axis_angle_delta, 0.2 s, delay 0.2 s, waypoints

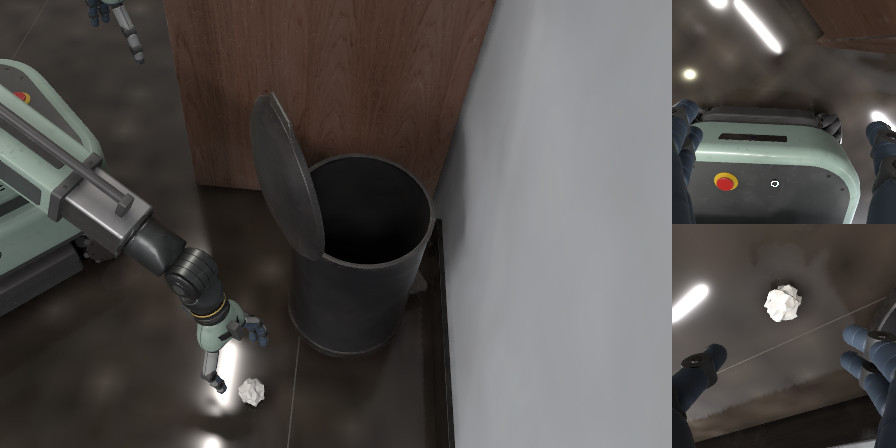R 242 -652 136, 9 -27 -96, 96 30 1, 91, tips 0 -55 146, 12 54 147, -12 54 147. L 405 -58 394, 0 0 -100, 0 -100 0, 126, tips 0 75 145, 12 -74 147, -12 -74 147. Camera 29 -1041 1136, 44 41 -80, 75 -66 7

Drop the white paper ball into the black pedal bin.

right position: 0.0 0.1 -4.0; rotation: 0.86 -0.21 -0.47 0.3; gripper: 9.1; thumb: 0.0 0.0 -0.1; index: 0.0 0.0 0.0; middle: 0.0 0.0 0.0
left position: 0.1 0.0 -3.9
